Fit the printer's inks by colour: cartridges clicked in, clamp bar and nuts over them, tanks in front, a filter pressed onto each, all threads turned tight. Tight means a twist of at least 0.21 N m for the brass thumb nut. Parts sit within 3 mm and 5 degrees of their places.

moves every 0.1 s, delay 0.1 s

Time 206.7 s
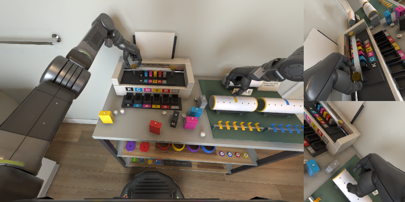C552 R582592337500600500476500597020t515522624i515571626m506543574r490540566l478539559e633549249 L473598390499600500402499482020t515477625i514427624m506457574r490460566l479461559e438556314 E500550

hold
hold
hold
Lt500499500
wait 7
L497500499
L495501501
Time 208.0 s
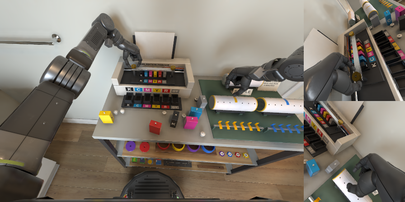C552 R582592337500600500476500597020t515522624i515571626m506543574r490540566l478539559e633549249 L473599390499600500402499482019t516476624i514427624m506457574r490460566l479461559e438556314 E500550

L494502502
L494501502501500500500
L495500502501497500500
L496500500501492500500
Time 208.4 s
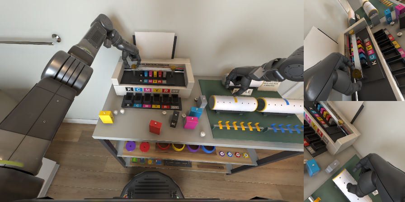C552 R582592337500600500476500597020t515522624i515571626m506543574r490540566l478539559e633549249 L471599391499600500402499482019t516476624i514427624m506457574r490460566l479461559e441553314 E500550

L498500498500488500500
L498500497500487500500
L499499498500487500500
L500499498500487500500
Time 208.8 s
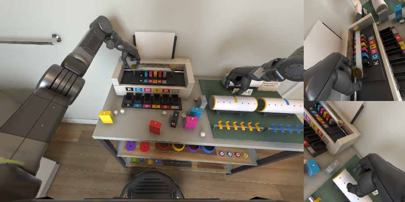C552 R582592337500600500476500597020t515522624i515571626m506543574r490540566l478539559e633549249 L471600391499600500406499467019t516476624i514427624m506457574r490460566l479461559e431562312 E500550

L500499499500487499500i499502500
L499499499501480499500i499501500
L498500499500468500500
L498499499500458500500
